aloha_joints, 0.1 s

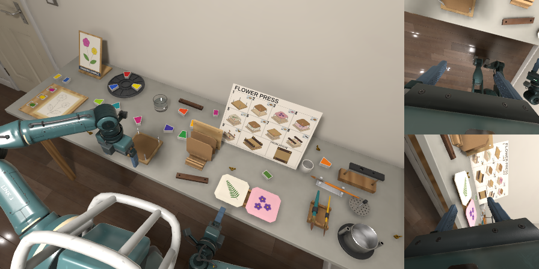R joints 54 37 -105 134 -30 -100 7, 408 -104 93, 97 1 -25, 25 0 97, 70. L joints -22 127 38 114 125 -85 42, 372 283 290, 0 0 -100, 0 -100 0, 110. Torso joints 410. Base. Camera 41 -157 1046, 57 24 -78, 43 -90 4
[-0.378, 2.209, 0.655, 1.995, 2.180, -1.490, 0.727, 1.00, 0.951, 0.644, -1.825, 2.337, -0.518, -1.751, 0.122, 0.64, 0.410, 0.000, 0.000, 0.000]

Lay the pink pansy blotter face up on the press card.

[-0.377, 2.208, 0.655, 1.996, 2.180, -1.490, 0.727, 1.00, 0.951, 0.644, -1.825, 2.337, -0.518, -1.752, 0.122, 0.64, 0.410, -0.002, -0.012, 0.000]
